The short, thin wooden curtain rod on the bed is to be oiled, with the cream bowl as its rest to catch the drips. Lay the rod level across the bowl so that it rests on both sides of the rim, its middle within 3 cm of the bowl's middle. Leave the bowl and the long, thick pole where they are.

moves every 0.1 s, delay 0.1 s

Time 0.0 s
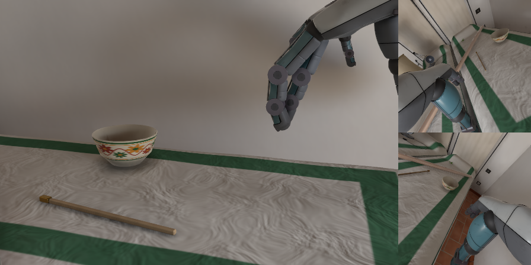C516 R582529531499600500404499529119t521486652i530630654m506630655e694544553 L541528365499600500596501471119t522514652i530370654m506370654e576516250

hold
Ri499500500m500498500
Ri497500500m500476498
Ri494500500m501446482
Ri493500499m502433454
Rm502451448
Rm502479463
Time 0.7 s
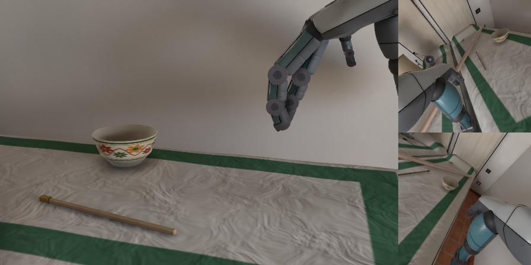C516 R582529531499600500404499529090t521486652i523627654m507565623e694544553 L541528365499600500596501471119t522514652i530370654m506370654e576516250

hold
Rm501498492
Ri499499500m500499494
R494501496500499500500t500503501i499496500
R485502489500497500500t500507501i500493500
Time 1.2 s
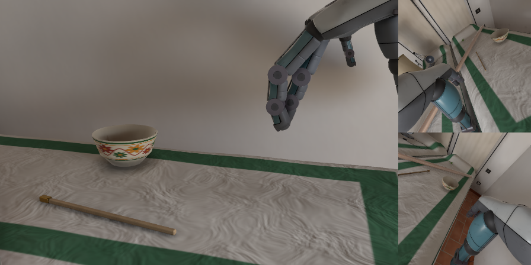C516 R582529531499600500404499529082t521486652i522623655m509554594e694544553 L541528365499600500596501471119t522514652i530370654m506370654e576516250

R475505481500495500500t500510501i500493499
R467507475500493500500t500511501i500493499
R462508471500491500500t500510500i500493499
R458509469500490500500t500510500i500492500
R457510468500490500500t500511500i500490496
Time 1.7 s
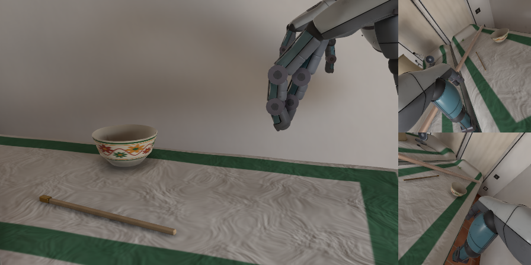C516 R566532519500600500401500517061t522501653i522610655m508554593e675551550 L541528365499600500596501471119t522514652i530370654m506370654e576516250

R457511467500489501500t500510499i501489491
R457511467500489501500t500510493i502490485
R458512468500488501500t502511486i503491484
R458512468500488501500t502510483i502491490
R458513468500488501500t502506487i502491496
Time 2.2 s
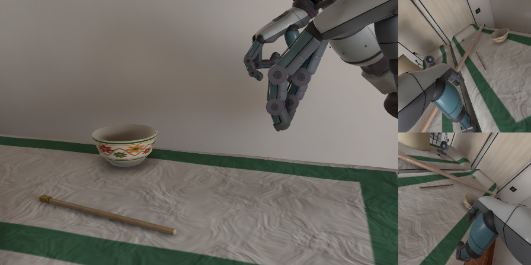C516 R543538501500600500400500496034t523519644i524593637m508554593e650556541 L541528365499600500596501471119t522514652i530370654m506370654e576516250

R457513468500487501500t500506492i500497499
R458514469500487501500t500504497i500497500
R458514469500487501500t500503499
R458515468499487500500t500502500
R458516468499487501500t500503500
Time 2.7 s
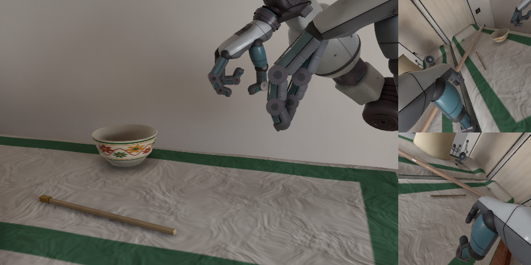C516 R520545484500600500404500472023t524526633i525586635m508554593e629560529 L541528365499600500596501471119t522514652i530370654m506370654e576516250

R458516469500487501500t500501500i500499500
R458516470500487501500t501503499i501497499m500500498
R458517469500487501500t500502500i500500499m500501500
R459518469500487501500t500501500i500499500
R459519470500488501500t500502500i500501500m500500501e471494470
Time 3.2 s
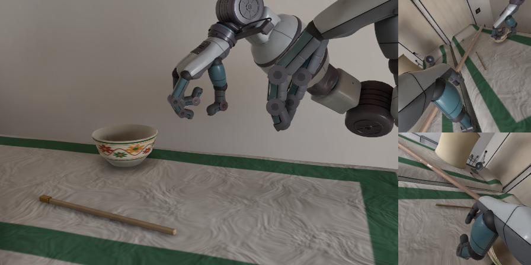C516 R498554467501600500414501450019t524530633i526584635m508555592e611559513 L541528365499600500596501471119t522514652i530370654m506370654e576516250

R459519470499488501500e472492469
R459519470499488501500t500501500i500501500
R459521470500489501500
R460523471500490501500
R460524471500490502500
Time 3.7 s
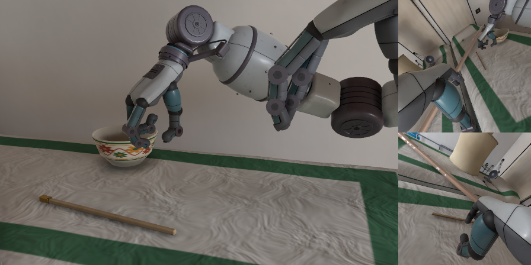C516 R476565450501600500427501432018t524531633i526585635m508554593e594554494 L541528365499600500596501471119t522514652i530370654m506370654e576516250

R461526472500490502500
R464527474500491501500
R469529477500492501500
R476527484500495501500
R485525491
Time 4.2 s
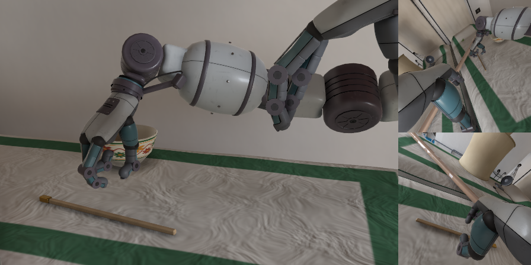C516 R458579436501600500440501420018t524531633i526585635m508554593e580544468 L541528365499600500596501471119t522514652i530370654m506370654e576516250

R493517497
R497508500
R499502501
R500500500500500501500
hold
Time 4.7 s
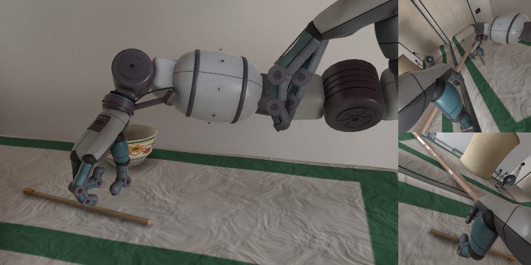C516 R455585434501600500440500420018t524531633i526585635m508554593e578541460 L541528365499600500596501471119t522514652i530370654m506370654e576516250

hold
R497500504501501502500t500501500
R492500508503501504500t500503499i500497499m500500499
R487501512505502506500t500501500i500499500m500500499
R484501513507503508500t500502500i500498500
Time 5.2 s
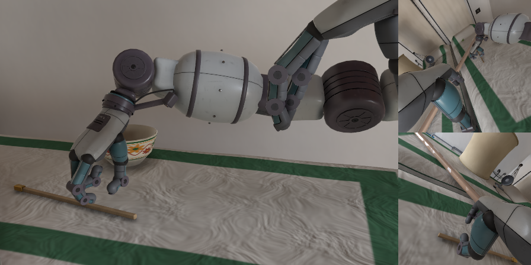C516 R452585436496600503439500421016t524533633i526584635m508554593e578542461 L541528365499600500596501471119t522514652i530370654m506370654e576516250

R482503516508504510500t500506498i501495498m500500497
R480506518508505510500t499500500i500500501m500500501
R482512516507505509500t500503499i500497499m500500499
R486516510506504506500t500498501i500501501m500500502
R492519506503503504500t500499501
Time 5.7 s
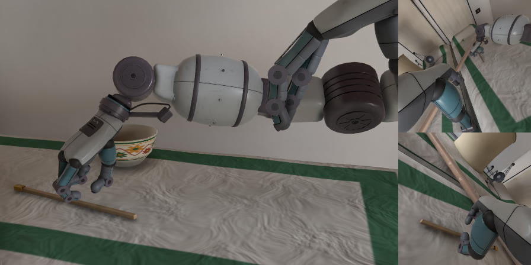C516 R442588445482597517433500426011t524536632i526581634m508554592e578542462 L541528365499600500596501471119t522514652i530370654m506370654e576516250

R496517502
R499515502
R499509500
R500505500
Ri499501501
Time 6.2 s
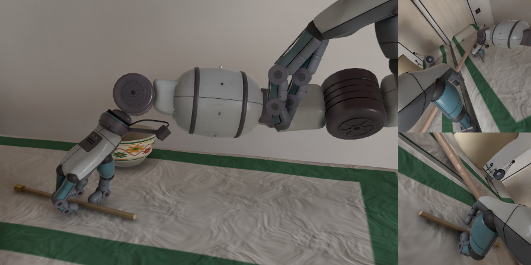C516 R440594446480596518431499427013t524535633i526581634m508554593e578545461 L542527365499600500596501471119t522514652i530370654m506370654e576516250

Ri499501502
hold
Ri499502502
Rt500504500i500498501
Rt500505500i500496501
hold
R500505501501500499500i500496501
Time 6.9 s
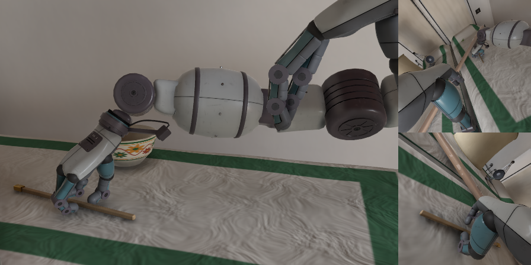C516 R440594446479596518431499427010t524537633i526580635m508554593e579546461 L542527365499600500596501471119t522514652i530370654m506370654e576516250

Ri500496501
Rt500501500i500496501
Rt500502500i500496501
Rt500503500i500496501
Rt500504500i500496501
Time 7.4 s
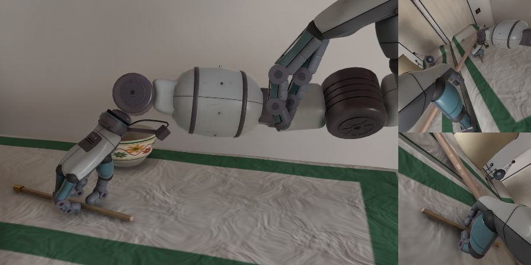C516 R440594446480596519431500427004t524540633i527575635m508554593e578545460 L542527365499600500596501471119t522514652i530370654m506370654e576516250

Rt500504500i500496501
Rt500504500i500496501
Rt500500499i500499500
Rt501502498i501498499m500500498
Rt501504497i501496497m500499496
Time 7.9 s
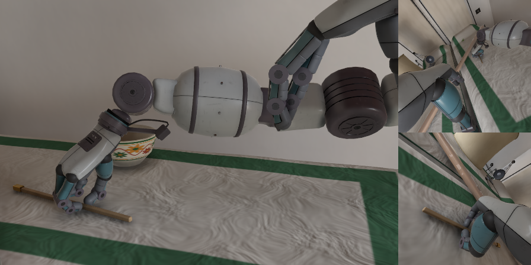C516 R440594446480596519431500427000t524544634i527571635m508554593e578545460 L542527365499600500596501471119t522514652i530370654m506370654e576516250

Ri501495498
Rt501505498m500500496
Rm500500496
Rm500500496
Rm500500496
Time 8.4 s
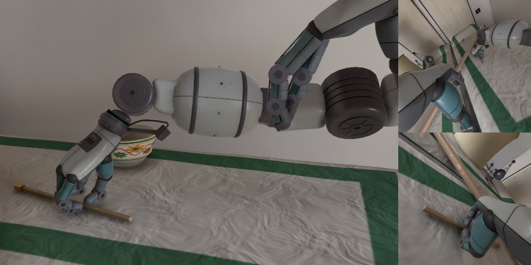C516 R440594446480596519432500427000t524544632i527571634m509554587e578545460 L542527365499600500596501471119t522514652i530370654m506370654e576516250

R501501501m500500496
R501494501
R501482501i501494498m500500496
R501468502t500502500i500496499m500501497
R502462505t500501500i500498499e499482509
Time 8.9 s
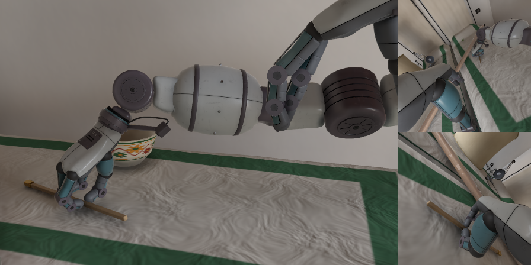C516 R441592447480596519431500427000t525545632i527571635m509554581e578544461 L541528365499600500596501471119t522514652i530370654m506370654e576516250

R502465508m500501501e500482510
R502475507m500500502e500488507
R501490503i501498499
Rt500502499i500499500m500500502
Rt499501501i499501502m500500512
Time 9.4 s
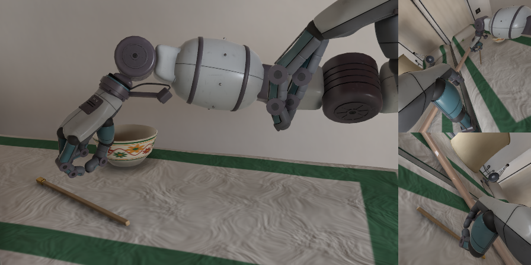C516 R441577449480596519432500427000t525545632i528569634m509555581e578538465 L541527365499600500596501471119t522514652i530370654m506370654e576516250

Rt500504501i500497502
Rt499503501
Rt500498500i500503500
R498500502499502500500t500493500i499508499
R496500504498504499500t500490500i498511499
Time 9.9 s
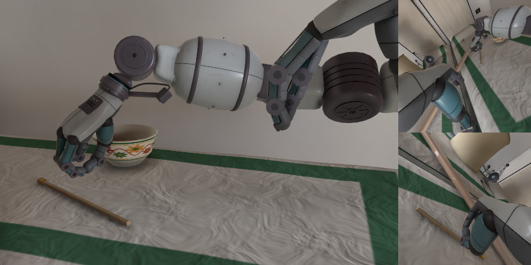C516 R441577449480596519431500427000t524548633i528567636m509555593e578538465 L541528365499600500596501471119t522514652i530370654m506370654e576516250

R495501505498506499500t500489501i498511500
R495501504497508499500t500491501i499509500
R495503505497510499500t500495500
R494504506498511499500i500502500
R495508505498511500500
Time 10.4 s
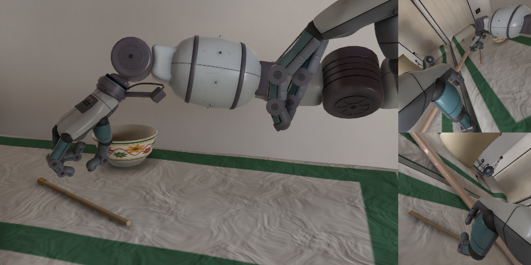C516 R439578452484597516423498436014t524534634i526582635m509555593e577534462 L541528365499600500596501471119t522514652i530370654m506370654e576516250

R496510504498512500500
R497517504499510500500
R497521502500506500500
R499524501500503500500
R499523500
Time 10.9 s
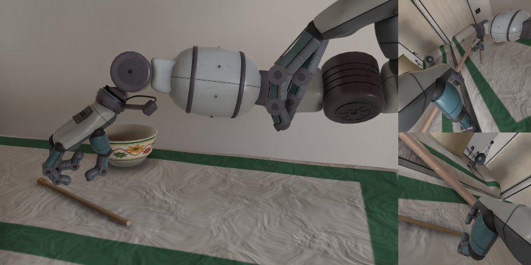C516 R437585454488598516413497451014t524534633i526583635m509555593e577537461 L541528365499600500596501471119t522514652i530370654m506370654e576516250

R499520500
R500516499
R500512500
R500508500
R500504500
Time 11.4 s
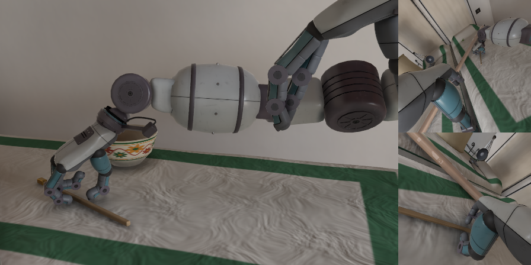C516 R437594454488598516412497452014t524534633i526583635m509555593e577541459 L541528365499600500596501471119t522514652i530370654m506370654e576516250

hold
Rt500499500
hold
Rt500501500i500500501
Rt500505500i500496501
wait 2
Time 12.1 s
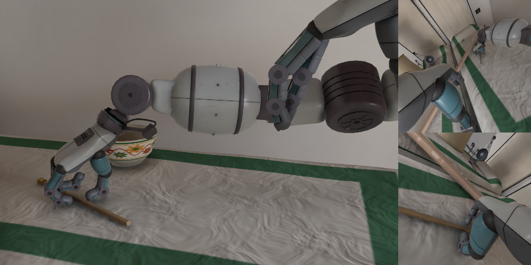C516 R437595454487598516412497452011t524536633i526581635m509555593e577541459 L542527365499600500596501471119t522514652i530370654m506370654e576516250

Ri500496500
Ri500496500
Rt500501500i500496500
Rt500502500i500496501
Rt500503500i500496501
Rt500503500
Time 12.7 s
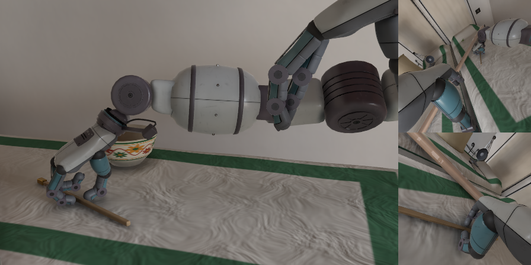C516 R437595454488598516412497452005t524540633i527575634m509555593e577541459 L542527365499600500596501471119t522514652i530370654m506370654e576516250

Rt500504500i500496501
Rt500504500i500496501
Rt500500501i500501501
Rt500500499i500499499m500500499
Rt501503498i501497498m500500496
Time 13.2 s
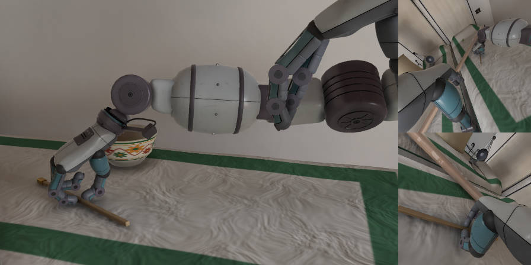C516 R437594454488598516412497452000t524543634i527572635m509555593e577541459 L542527365499600500596501471119t522514652i530370654m506370654e576516250

Rt501505497i501495498
Rm500500496
Ri501495498m500500496
Ri501495499m500500496
Rm500500496
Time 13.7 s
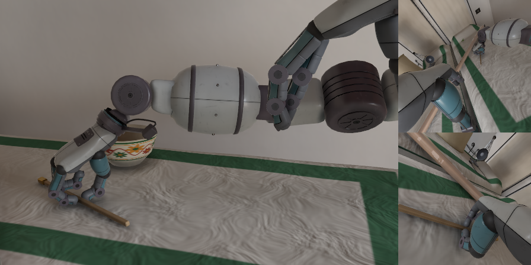C516 R437595454488598516412497452000t524544632i528572634m509555587e577541459 L541528365499600500596501471119t522514652i530370654m506370654e576516250

Rm500500496
hold
R501501500t501505498i500495498m500500496
R501497500
R500492501
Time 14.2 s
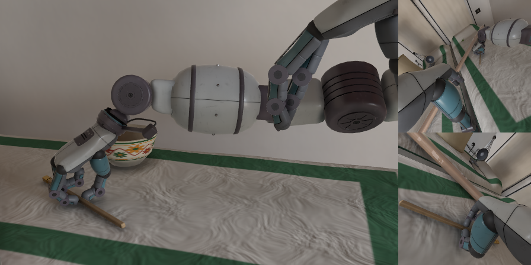C516 R437595454488598516412497452000t525544632i527571634m509555581e577541459 L541528365499600500596501471119t522514652i530370654m506370654e576516250

R500486500t500503499i500497499m500501498e500491505
R500479500t500501500i500498500m500501499e500489506
R501475503m500500501
R502471505m500499502
R502470508t500502500m500499503
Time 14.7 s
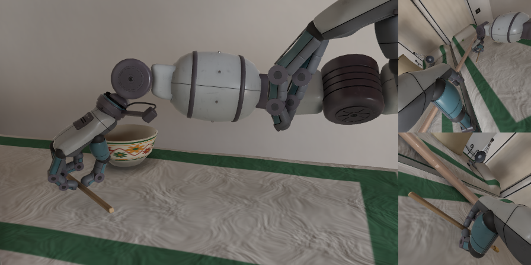C516 R437585455488598517412497452000t525544633i527571635m509555580e578538462 L541528365499600500596501471119t522514652i530370654m506370654e576516250

R502479506
R501492502
hold
hold
R501491503
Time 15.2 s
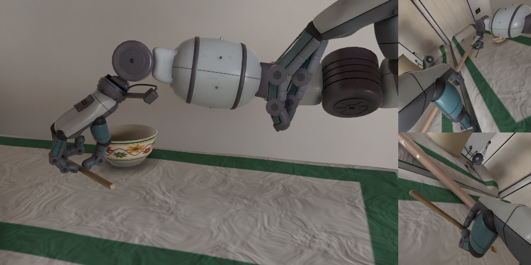C516 R438578456488598516412497452000t524544633i527571635m509555582e578535464 L541528365499600500596501471119t522514652i530370654m506370654e576516250

R502481506t500503499i501497499
R504474515500502500500t500503499
R506474524500504500500t499500500i500500501m500500511
R508477536501506500500t500503501i500498501
R510482543501507500500t500503501i500497501
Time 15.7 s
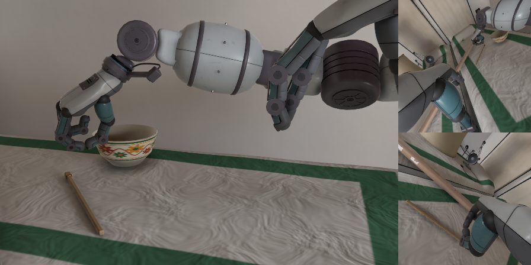C516 R440567464488598517411497455000t524547632i528568635m509554588e579532469 L541528365499600500596501471119t522514652i530370654m506370654e576516250

R511488547501509501500t500504500
R511493549502510501500t500501499i500499499e513501532
R508498535501507500500t500502499i500497499m500500498
R503499514m500499496
R500500500
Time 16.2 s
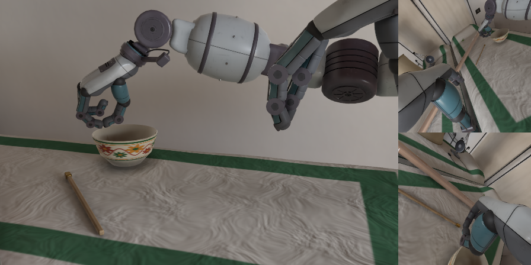C516 R445562486490597520405497468000t524549633i528566636m509555592e584531483 L541527365499600500596501471119t522514652i530370654m506370654e576516250

Rm500500496
R500501497499500500500t500501499i500500499m500500498 L500500500
R498502490498500499500t500495500i499507499m500500501
R496505481497500499500t500488500i498513500m500500503
R495506474496500498500t500486502i498513500m500499504
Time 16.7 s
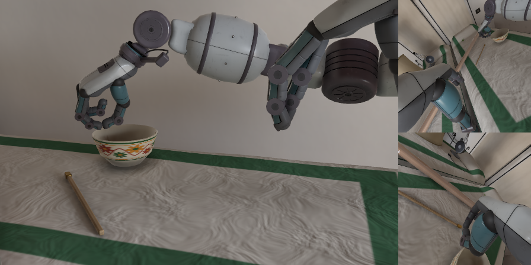C516 R444563483491598518405497468000t524547633i527569635m509554589e584531482 L541528365499600500596501471119t522514652i530370654m506370654e576516250

R494510471495500498500t500490501i499510500m500500503
R493512466495500498500t500496500
R493519463494500498500t500499499m500501501
R493526462494499497500
R494533467495499497500
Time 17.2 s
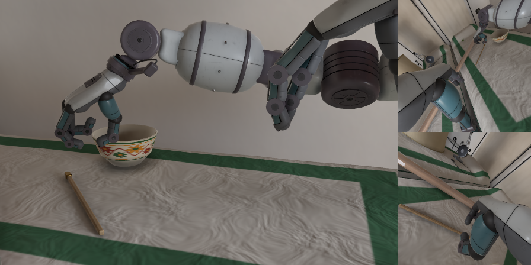C516 R441570465495600508405498469012t524535634i526581635m509554593e580532472 L541528365499600500596501471119t522514652i530370654m506370654e576516250

R494536473496500498500
R496536482497500499500
R498533488
R499528494
R499523496e501507499
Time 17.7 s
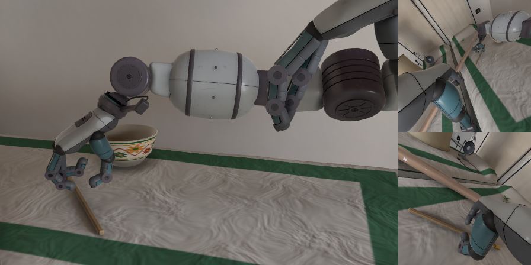C516 R439589454498600503405499468012t524535633i526582635m509554593e577535459 L541528365499600500596501471119t522514652i530370654m506370654e576516250

R499518498e502503500
R500512501e501502499
R500507500e501501498
hold
hold
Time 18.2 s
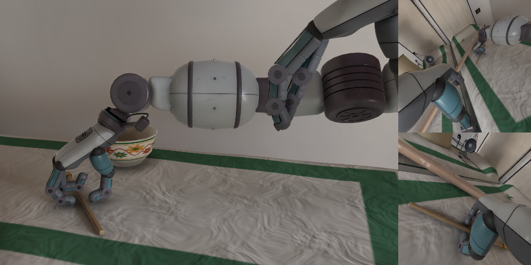C516 R439595453497600503405498468012t524535633i526581634m509554593e577537458 L542527365499600500596501471119t522514652i530370654m506370654e576516250

hold
Rt500504500i500498501
Rt500505500i500496501
hold
Ri500496501
Ri500496501
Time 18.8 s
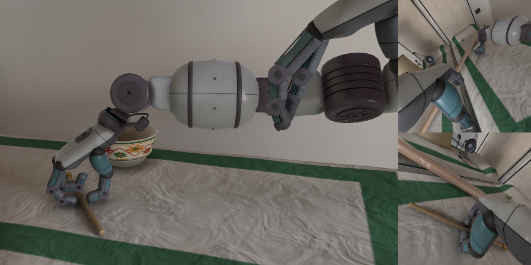C516 R439595453497600503405498468006t524539633i526578635m509554593e577537458 L541528365499600500596501471119t522514652i530370654m506370654e576516250

Rt500501500i500496501
Rt500502500i500496501
Rt500504500i500496501
Ri500496501
Rt500504500i500496501
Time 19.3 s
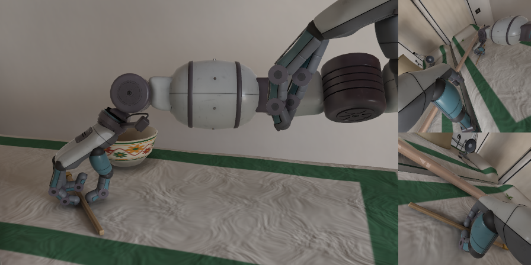C516 R439595453497600503405498468000t524542633i527572635m509554593e577537458 L541528365499600500596501471119t522514652i530370654m506370654e576516250

Rt500499499i500500501
Rt500502498i500499499m500500499
Rt501504497i501497498m500499496
Rt501506498i501495498
R500503501500500500500m500500496
Rm500500496
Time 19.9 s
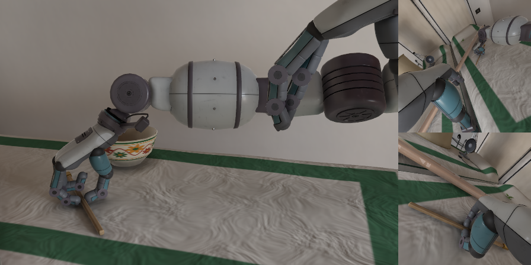C516 R439595453497600503405498468000t524544632i527570634m509554590e577537457 L541528365499600500596501471119t522514652i530370654m506370654e576516250

Ri501495498m500500496
Rm500500496
R501503501m500500496
hold
Rm500500496
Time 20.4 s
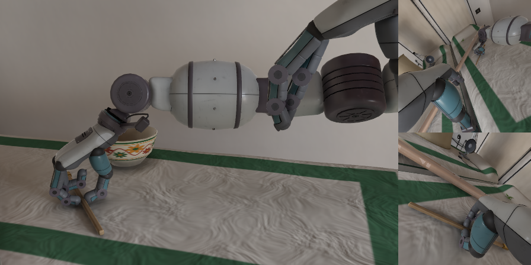C516 R439595453497600503405498468000t524544632i528570634m509554584e577537458 L541528365499600500596501471119t522514652i530370654m506370654e576516250

hold
hold
R500501501m500502498
R500499501
R501497500
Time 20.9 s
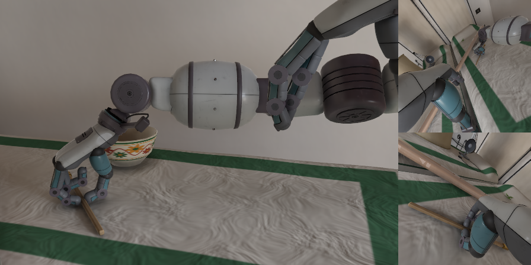C516 R439595453497600503405498468000t524544632i528570634m509554579e577537458 L541528365499600500596501471119t522514652i530370654m506370654e576516250

R501493500
R500490500
R500487500
R500485500
R501481502
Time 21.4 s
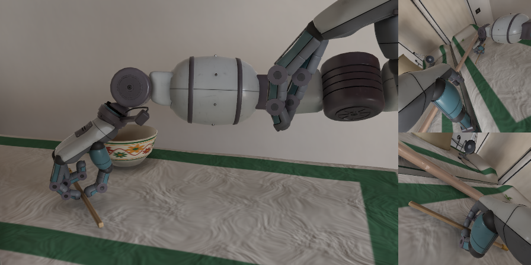C516 R439591453497600503405498468000t524544633i528570635m509556578e577536460 L541528365499600500596501471119t522514652i530370654m506370654e576516250

R501476502
R502472506500501500500
R503468508500503500500e503486516
R505468516500505499500e506487522
R507467525500507500500e507489526
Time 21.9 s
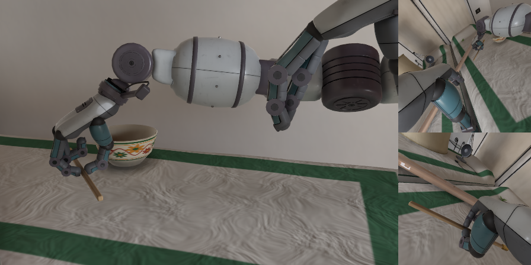C516 R440578455497600503405498470000t524544633i528570635m509556578e578532465 L541528365499600500596501471119t522514652i530370654m506370654e576516250

R509473533499510500500e509493530
R509478539499511500500
R510486542500512499500
R510491544500512500500
R510495546500512500500
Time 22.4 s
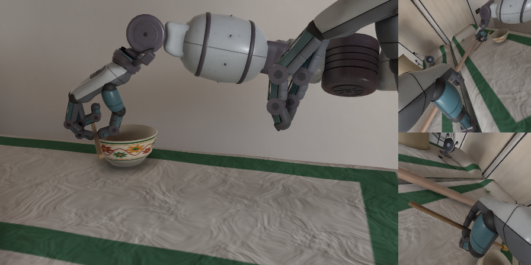C516 R444565473498600503401498487000t524544633i528570635m509556578e583528480 L541528365499600500596501471119t522514652i530370654m506370654e576516250

R510498547500512500500
R509500544500512500500
R508502543501511500500
R508503541501509500500e506497515
R507503536500508500500e506496513
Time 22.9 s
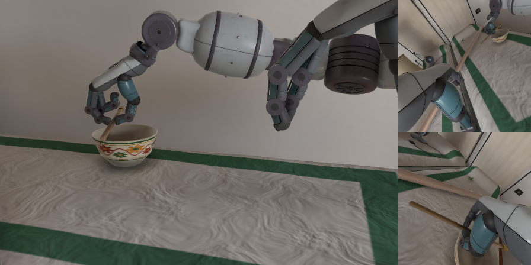C516 R449564497499600503400498509000t524544633i528570635m509556578e588529492 L541528365499600500596501471119t522514652i530370654m506370654e576516250

R506504531500506500500
R505505525501504500500
R504507520501503500500
R503508515
R501507508
